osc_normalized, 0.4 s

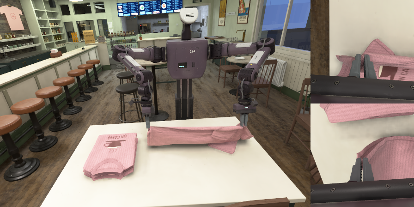R 541 -269 208, 19 1 -98, -98 -6 -19, 3. L 508 286 181, 19 1 -98, 6 -100 0, 7. Base. Camera 1413 -145 752, -91 -8 -42, -5 100 -7

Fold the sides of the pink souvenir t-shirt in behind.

[0.130, 0.009, -0.137, 0.003, -0.034, 0.001, 0.91, 0.130, 0.007, -0.134, 0.005, -0.028, -0.003, 0.87, 0.000, 0.000, 0.000]
